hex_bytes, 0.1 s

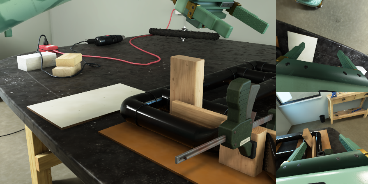R 185 74 590, 60 41 -69, -74 -5 -67, 110. L -430 130 1041, 0 100 0, -67 0 74, 110. Camera 1141, 0 31 95, 100 1 0

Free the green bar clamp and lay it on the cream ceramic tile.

7D57F5813800800800000801800826800800800000
